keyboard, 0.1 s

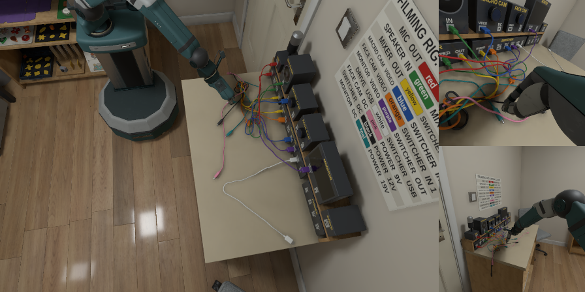R 86 938 611, 31 93 20, 52 1 -85, 0, tips 15 40 125, 17 51 126, 6 44 74. Base. Camera 996, 3 92 38, 100 -4 0

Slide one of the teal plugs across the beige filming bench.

> f1 s1 thumb 0 -2 1 index 0 2 0
